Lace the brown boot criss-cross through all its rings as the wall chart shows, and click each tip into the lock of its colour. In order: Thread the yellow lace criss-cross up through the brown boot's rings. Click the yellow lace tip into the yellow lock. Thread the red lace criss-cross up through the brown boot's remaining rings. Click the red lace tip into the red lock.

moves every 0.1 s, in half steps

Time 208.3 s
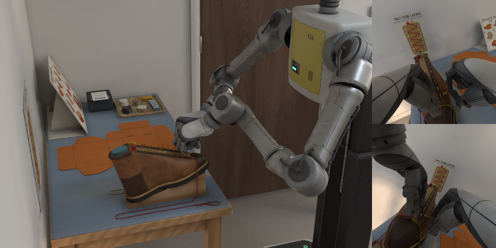C525 R491698627470586458413458475000t519544623i519558624m507547573r490544565e537676742 L494694615485593533596505528004t517464622i519435624m507453580r490456571e580678541

R502498500
hold
hold
R502500498498494500500
R504502494498490500500 L502500500
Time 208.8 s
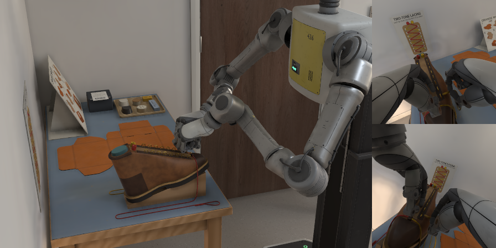C525 R491698627471586457413458474000t519544623i519558624m507547573r490544565e537675742 L494694615485593533596505528004t517464622i519435624m507453580r490456571e580678541

R506502490498492500500 L502506502
R506500486 L502510502
R506498484 L502510502502500498500
R508498484 L500510502
R508498484 L500510504
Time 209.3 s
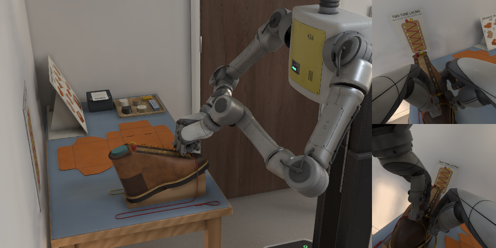C525 R492698623473585456414458471000t519544623i519558624m507547573r490544565e537676740 L494697616486593534596504528004t517464622i519435624m507453580r490456571e581679542

R506498488 L502508504
R504498494
L502500500
L502500500500500498500
Li499499501
